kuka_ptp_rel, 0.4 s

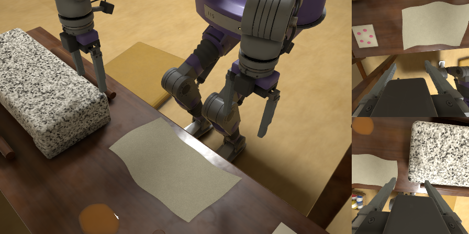R joints -16 35 106 -3 78 16, 533 -9 174, 0 0 -100, 0 -100 0, 80. L joints 20 16 122 4 79 -21, 385 337 171, 0 0 -100, 0 -100 0, 80. Torso joints 129. Camera 823 565 657, -50 -49 -71, -70 71 0

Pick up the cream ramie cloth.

L: PTP_REL {A1 -4.65, A2 5.00, A3 2.49, A4 -0.94, A5 -0.31, A6 4.74}
